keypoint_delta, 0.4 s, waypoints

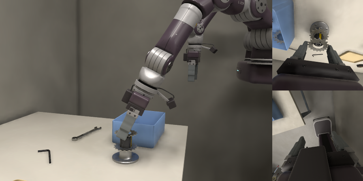R 268 101 1118, 0 100 0, 35 0 94, 94. L -28 221 677, -41 91 4, -11 0 -99, 67. Camera 308, 0 15 99, 100 -3 0

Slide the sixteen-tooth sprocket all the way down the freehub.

R500500500500499500500500500 L500502500502501510499501490
